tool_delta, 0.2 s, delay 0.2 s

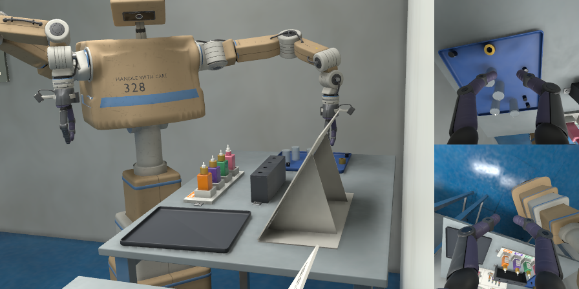R -456 285 1504, 0 100 0, -4 0 100, 23, tips 0 -20 146, 0 20 146. L 394 419 1838, -2 100 0, -47 -1 -88, 35, tips 0 26 146, 0 -25 146. Base. Camera 1357, -1 21 98, 100 5 0

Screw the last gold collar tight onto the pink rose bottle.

R500500500500500500499i500500500 L538459520501502480501t500500500i500500500 B500500500
